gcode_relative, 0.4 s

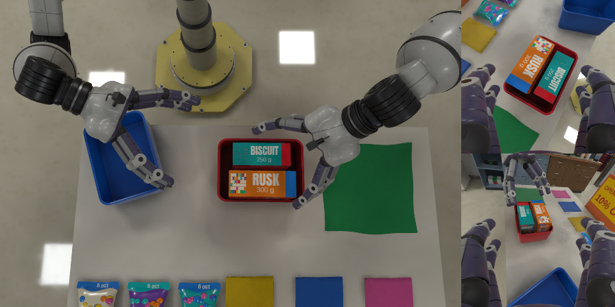R 654 125 262, 16 87 -47, 98 -9 18, 202, tips 29 -117 235, 29 116 235, -29 116 235, -29 -116 235. L 652 426 187, 36 -50 -79, -79 -61 3, 202, tips 29 117 234, 29 -117 234, -29 -117 234, -29 117 235. Camera 820 303 1129, -18 -3 -98, -17 99 0

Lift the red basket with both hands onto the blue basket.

T1 G91 G1 X16.2 Y80.5 Z-39.9 A-6.9 B5.4 C6.1 S201.7
T2 G91 G1 X2.4 Y14.3 Z-1.5 A-3.0 B-2.2 C-14.9 S201.7
